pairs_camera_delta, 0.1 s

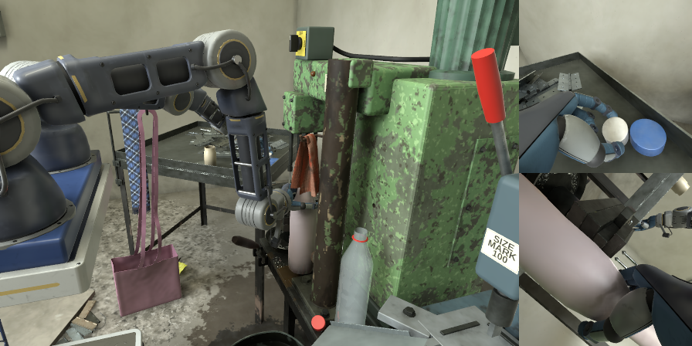R 138 72 922, 94 6 33, -29 -34 89, 49, tips 13 9 104, 17 71 105, 4 71 105, -10 71 102. L 28 -71 1381, 56 83 -1, -47 31 -83, 14, tips 9 -21 104, 24 -58 105, 5 -37 59, -9 -34 52. Camera 1066, 1 -94 -35

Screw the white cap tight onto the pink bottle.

R: position x=+0 y=+0 z=+0 grip=-8 thumb thumb_x=+0 thumb_y=+4 thumb_z=+0 index index_x=+0 index_y=-5 index_z=+0 middle middle_x=+0 middle_y=-5 middle_z=+0 ring ring_x=+0 ring_y=-5 ring_z=+0 | L: position x=+0 y=+0 z=+0 grip=-14 thumb thumb_x=+9 thumb_y=-26 thumb_z=-9 index index_x=-7 index_y=+27 index_z=-12 middle middle_x=+0 middle_y=+0 middle_z=-2 ring ring_x=+0 ring_y=+0 ring_z=-2
